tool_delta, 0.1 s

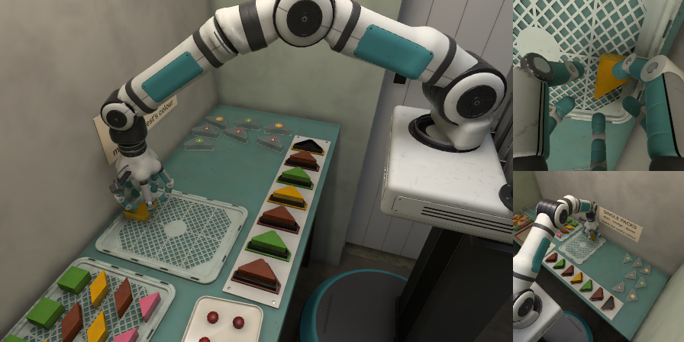R -277 602 645, 1 100 0, -43 0 90, 60, tips 0 -38 147, 36 -12 147, 22 31 147, -22 31 146, -36 -11 147. Base. Camera 662, 0 62 78, 100 0 0

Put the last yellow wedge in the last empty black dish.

R521500508500501499500t500501500i500500500m500500500r500500500l500500500 B500500500
